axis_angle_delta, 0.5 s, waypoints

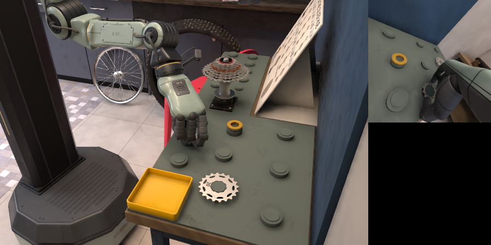R 682 -87 10, 0 -6 -100, 84 -54 3, 29, tips 22 23 129, 22 89 131, 8 52 87, -14 48 78. Camera 1033 -659 530, -44 69 -57, 85 52 -3

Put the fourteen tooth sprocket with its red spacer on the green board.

position: 0.0 0.0 4.9; gripper: 2.9; thumb: 0.0 0.0 0.0; index: 0.0 0.0 0.0; middle: 0.0 0.0 0.2; ring: 0.0 0.0 0.1
